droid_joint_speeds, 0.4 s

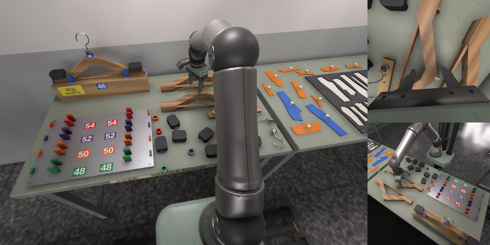R joints 3 38 1 79 -1 63 -118, 641 -27 91, -1 0 -100, 90 44 -1, 65. Torso joints 422. Base. Camera 7 138 627, 61 -10 -79, -16 -99 0

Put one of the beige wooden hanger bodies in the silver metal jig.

[0.01, 0.03, 0.02, -0.03, 0.01, 0.01, -0.05, 0.41, 0.000, 0.000, 0.000, 0.000]
